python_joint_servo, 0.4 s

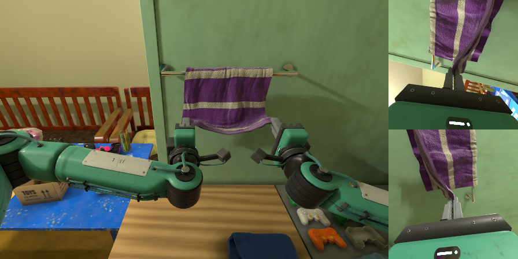R joints 66 57 -66 133 -14 -72 -10, 621 -234 1228, 98 -1 17, -17 1 98, 3. L joints 94 23 -97 121 -9 -100 5, 623 22 1227, 98 1 18, 18 0 -98, 4. Torso joints 650. Base. Head 0 29. Camera 147 -1 1468, 88 0 -48, 0 -100 0
right.servo_j([1.156, 0.987, -1.152, 2.328, -0.244, -1.262, -0.168])
right.gripper.move(0.003)
left.servo_j([1.639, 0.401, -1.690, 2.117, -0.158, -1.742, 0.086])
left.gripper.move(0.004)
torso.move(0.650)
base.move(0.000, 0.000, 0.000)
head.move(0.001, 0.499)

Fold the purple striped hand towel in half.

right.servo_j([1.353, 0.977, -1.051, 2.382, 0.226, -1.418, -0.337])
right.gripper.move(0.000)
left.servo_j([1.735, 0.408, -1.498, 2.169, 0.202, -1.782, -0.026])
left.gripper.move(0.000)
